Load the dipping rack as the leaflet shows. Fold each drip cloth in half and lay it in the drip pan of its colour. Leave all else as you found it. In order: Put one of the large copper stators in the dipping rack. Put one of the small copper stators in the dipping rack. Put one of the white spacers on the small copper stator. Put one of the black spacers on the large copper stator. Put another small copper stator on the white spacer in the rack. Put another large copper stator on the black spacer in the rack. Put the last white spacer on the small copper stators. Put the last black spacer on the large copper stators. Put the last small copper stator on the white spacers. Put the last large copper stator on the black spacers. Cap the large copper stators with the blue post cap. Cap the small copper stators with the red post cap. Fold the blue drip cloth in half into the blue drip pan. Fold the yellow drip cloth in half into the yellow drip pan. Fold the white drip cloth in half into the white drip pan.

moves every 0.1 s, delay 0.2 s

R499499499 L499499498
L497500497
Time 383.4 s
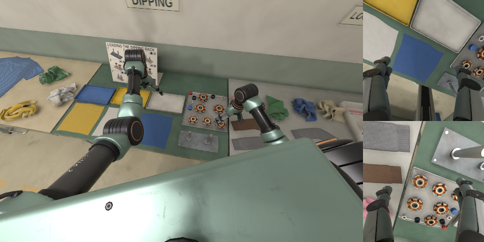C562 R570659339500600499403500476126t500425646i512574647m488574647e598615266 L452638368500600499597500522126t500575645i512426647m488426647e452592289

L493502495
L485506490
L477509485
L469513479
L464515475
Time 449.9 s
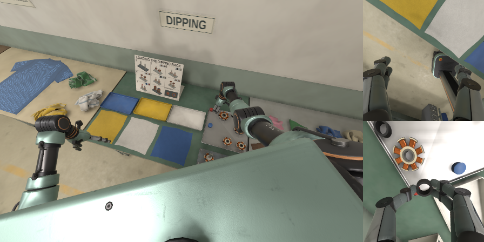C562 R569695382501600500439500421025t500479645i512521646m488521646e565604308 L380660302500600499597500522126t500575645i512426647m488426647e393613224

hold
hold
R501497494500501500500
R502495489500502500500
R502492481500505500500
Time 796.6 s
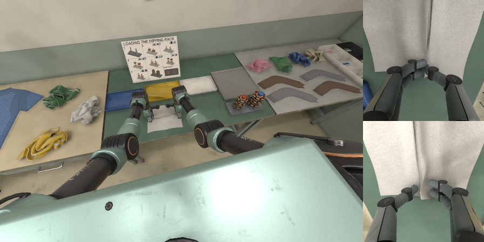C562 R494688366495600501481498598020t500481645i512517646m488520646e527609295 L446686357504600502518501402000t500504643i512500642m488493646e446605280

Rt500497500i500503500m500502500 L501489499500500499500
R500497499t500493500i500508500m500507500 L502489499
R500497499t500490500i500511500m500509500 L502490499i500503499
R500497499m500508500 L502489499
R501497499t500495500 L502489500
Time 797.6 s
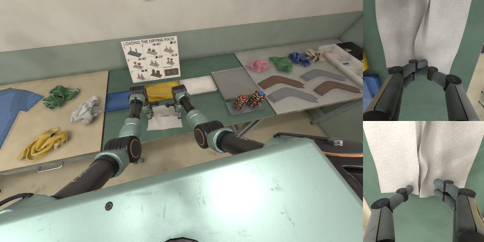C562 R494686366495600501481498598041t500470645i512529646m488529646e527609294 L447677358504600501517500401000t500502642i512500643m488493646e448606278

Li500504498m500513494
hold
hold
hold
L500498499
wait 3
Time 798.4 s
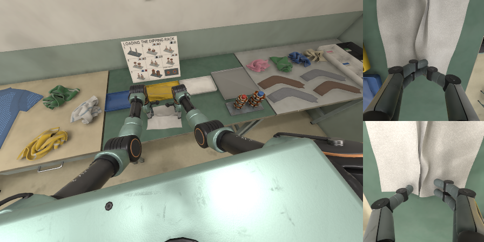C562 R494686366495600500481499598041t500470645i512529646m488529646e527609294 L448676358505600501517500401000t500502642i512501642m488493646e448606278

hold
Lt500491496
hold
hold
hold
Lt500491495m500514494
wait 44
L501498499
L501497500
L502495501
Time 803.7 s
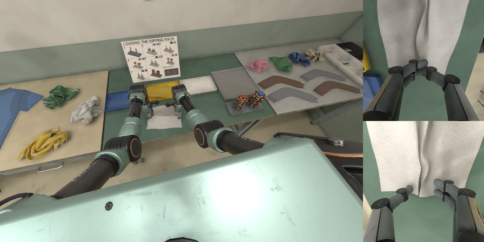C562 R494686366495600500481499598041t500470645i512529646m488529646e527609294 L448676358505600501517500401000t500501642i512501642m488493647e449606278

L502494501
L502493500
L501492500
L501494500
L500496500
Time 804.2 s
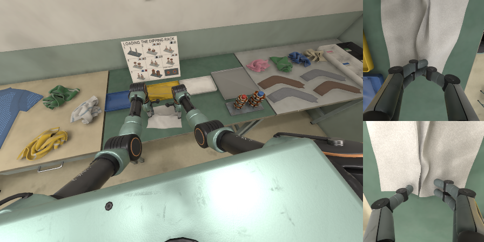C562 R494686366495600500481499598041t500470645i512529646m488529646e527609294 L449674359505600501517500401000t500501642i512501642m488493647e449605279

L500497499
hold
hold
hold
R500501498
R500504497
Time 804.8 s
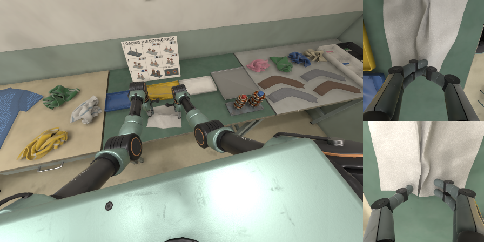C562 R494686366495600500481499598041t500470645i512529646m488529646e527609294 L449673359504600501517500401000t500501642i512501642m488493647e449605279

R500506497
R500506497
R500504498
hold
R500503498t500497500i500502500m500503500
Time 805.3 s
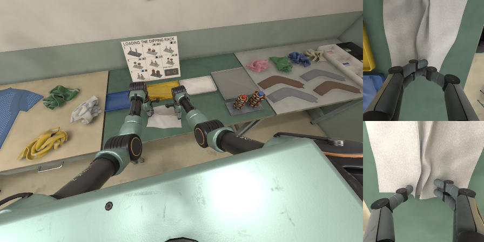C562 R493688366495600501481498598041t500470645i512529646m488529646e527609295 L449673359504600501517500401000t500501642i512501642m488493647e449605280

R500502498m500503501
Rt500494501i500504501m500506501 L500499500
R501501497t500494501i500503500m500507501
Rt500494501m500508501
Rt500494501m500508501
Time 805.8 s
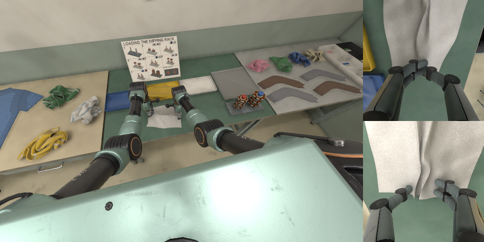C562 R494688366495600500481499598045t500468645i512532647m488530646e527608295 L449673359504600501517500401000t500501642i512501642m488493647e449605280

Rt500492500i500503500m500509501
Rt500492500m500508501
Rm500508500
Rt500495501m500508501
Rt500495500i500502500m500510500
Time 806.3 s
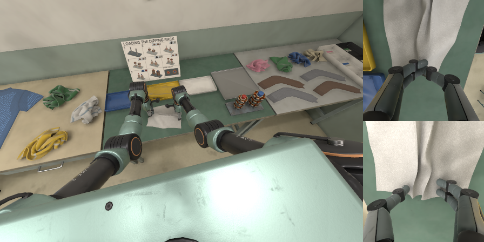C562 R494688366495600500481499598056t500461645i512534646m488534646e527609295 L449673360504600501517500401000t500501642i512501642m488493647e449605280

R500501499500500500500i500502500m500509501
R500502498t500494500i500504500m500510500
hold
R501501497t500493500i500505500m500511500
hold
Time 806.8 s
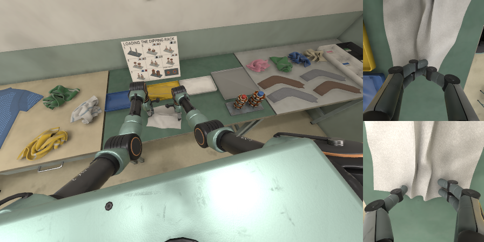C562 R493688366495600501482498598064t500458645i512538646m488541646e527609295 L449673360504600501517500401000t500501642i512501642m488493647e449605280

R501501498t500492500i500504500m500508500
Ri500503500
Rt500493500i500504500m500509500
Rm500507500
Rt500494500i500504500m500508500
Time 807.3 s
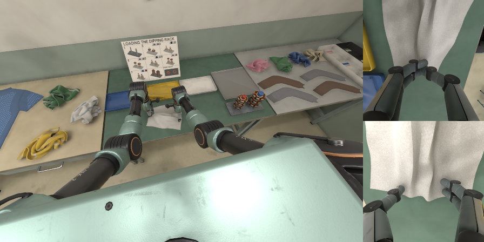C562 R494688366495600501481498598077t500451645i512543646m488548646e527609295 L449673359504600501517500401000t500501642i512501642m488493647e449605280

R501502498m500506500
Rt500497500m500505500
Rm500504500
Rt500503500i500497500m500499500
Rt500508500i500494500m500495500
Rt500513500i500491500m500491500
Rt500514500i500492500m500490500
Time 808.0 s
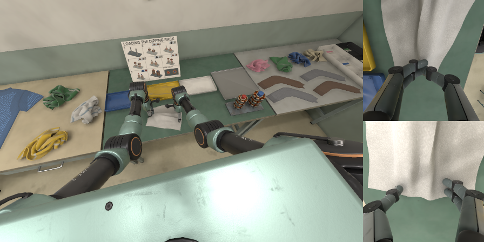C562 R494688366495600501481498598082t500449645i512545646m488551646e527609295 L449673360505600501517500401000t500501642i512501642m488493647e449605280

Rt500511500i500495500m500491500
Rt500507500i500498500
Rt500506500i500498500m500494500
Rt500505500i500499500m500495500
R500498499t500504500
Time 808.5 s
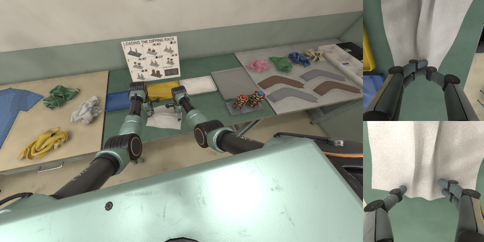C562 R493688366495600500481499598067t500456645i512537646m488545646e527609295 L449673360505600501517500401000t500501642i512501642m488493647e449605280

R500497499
R500495499t500501500i500501500m500498500
R500492498t500499500i500503500
R500491497t500505500i500498500m500495500
R499493497i500497500
R499496497t500511500i500495500m500488500
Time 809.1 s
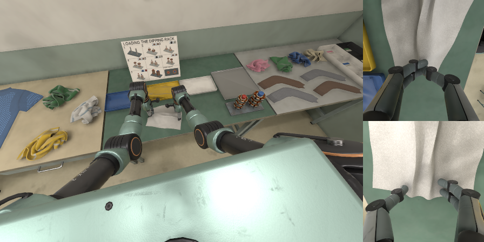C562 R493686365495600500481499598063t500460645i512537646m488541646e526610293 L449673359504600501517500401000t500501642i512501642m488493647e449605279

Rt500505500i500495500m500489500
R500501497t500505500i500495500m500495500
R500503497t500503500i500495500m500496500
R500504497i500498500m500499500
R500505498t500508498i500495499m500494499
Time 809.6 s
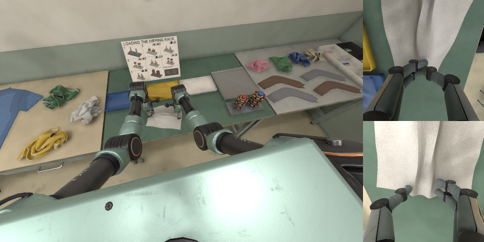C562 R493685364495600500481499598045t500469646i512531647m488530646e526610292 L449673359505600501517500401000t500501642i512501642m488493647e449605279

R500505499t500502500i500498500m500499500
Rt500499500
hold
R501499499
hold
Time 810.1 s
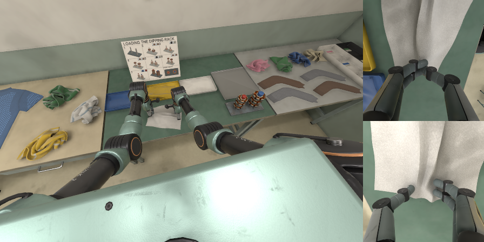C562 R493688364495600500481499598039t500472645i512528646m488528646e526610293 L449673359505600501517500401000t500501642i512501642m488493647e449605279

R501500499
R500502498
R500503498
hold
R501502498m500500501
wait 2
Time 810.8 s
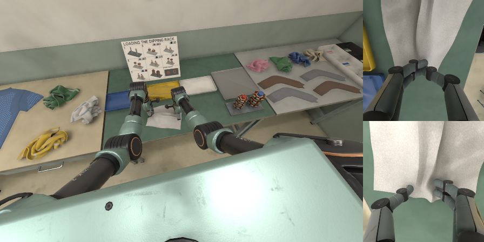C562 R493688365495600501481498598040t500471645i512528647m488527646e526609294 L449673360505600501517500401000t500501642i512501642m488493647e449605280

Rt500500501m500501501
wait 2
R501502498m500501501
Rt500503499i500498499m500499500
Rt500507498i500495499m500495499
Rt500511497i500492498m500492498
hold
Rt500507498i500494499m500492499
Rt500505499i500495500m500492499
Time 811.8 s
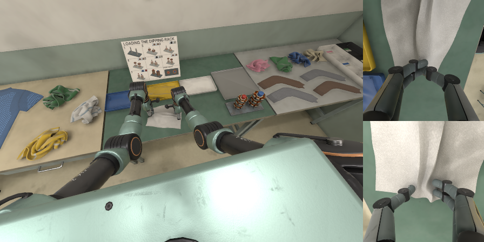C562 R493688365495600501481498598029t500478644i512523645m488526646e526609293 L449673359505600501517500401000t500501642i512501642m488493647e449605279

Rt500504499m500492499
Rt500504500i500496500m500493499
Rm500494499
hold
Rt500502500i500497500m500495500
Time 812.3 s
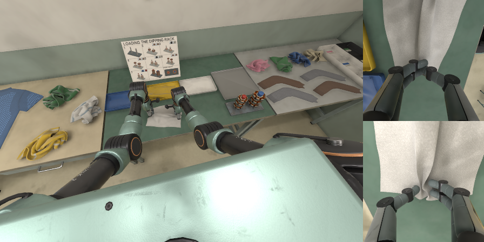C562 R493688364495600501481498598016t500485642i512517645m488519645e526610293 L449673359505600501517500401000t500501642i512501642m488493647e449605279

Rt500502500m500495500
Rm500496500
Rt500500501i500499500m500497500
Rt500498502i500500501m500499501
Rt500497502i500501501
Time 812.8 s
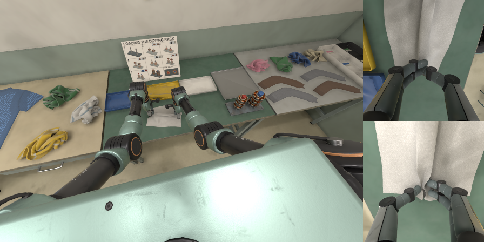C562 R493688365495600501481498598011t500487643i512514646m488516646e526609293 L449673359505600501517500401000t500501642i512501642m488493647e449605279

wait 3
Rt500499501
Rt500498501i500501501m500500501
hold
R500499499500500500500
R501500498
R501501497
R501501497499500500500
hold
Rm500499500
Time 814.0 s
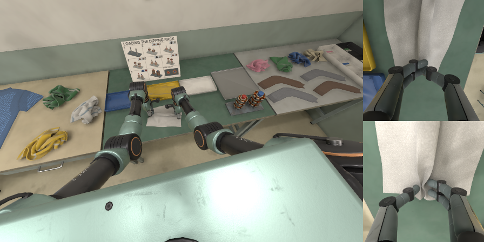C562 R493688365495600501481498598015t500484645i512516647m488516646e526610293 L449673359505600501517500401000t500501642i512501642m488493647e449605280

Rt500501500i500499499
Rt500504499i500497499m500496499
Rt500506498i500495498m500495498
Rt500510496i500492497m500491497
Rt500514494i500489496m500487496
Ri500490496m500488496
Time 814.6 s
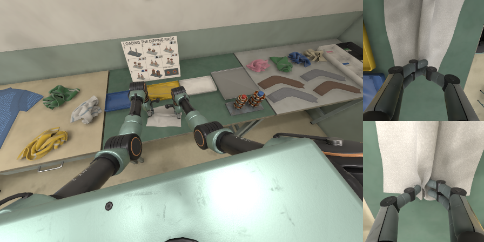C562 R493688364495600501481498598007t500489643i512512645m488514645e526609293 L449673359505600501517500401000t500501642i512501642m488493647e449605279

R501499497t500509496m500490497
R501499498t500509496i500492497
Ri500492497
R500499499
Ri500492497m500490496
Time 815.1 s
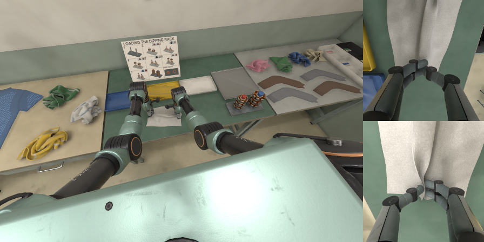C562 R493688364495600500481499598000t500492642i512509644m488510645e526610293 L449673359505600501517500401000t500501642i512501642m488493647e449605279

hold
Rt500510495
hold
Ri500492497
hold
hold
R501499498
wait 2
R500498499
R500496499
R500494500 L500499499
R500492501 L499499499
